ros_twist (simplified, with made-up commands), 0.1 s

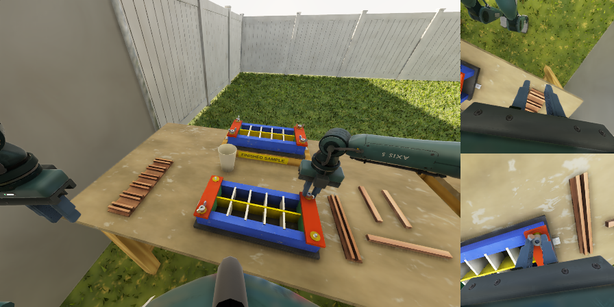R 447 -272 102, 0 0 -100, -32 -95 0, 17. L 299 368 215, -1 0 -100, -2 100 0, 30. Base. Head 0 38. Camera 116 0 532, 79 0 -62, 0 -100 0

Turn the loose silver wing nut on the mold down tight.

right_twist: {linear: {x: 0.000, y: 0.000, z: 0.000}, angular: {x: 0.00, y: 0.00, z: -1.82}}
right_gripper: {position: 0.000}
left_twist: {linear: {x: 0.000, y: 0.000, z: 0.000}, angular: {x: 0.00, y: 0.00, z: 0.00}}
left_gripper: {position: 0.030}
cmd_vel: {linear: {x: 0.000, y: 0.000}, angular: {z: 0.00}}
head: {pan: 0.00, tilt: 0.00}
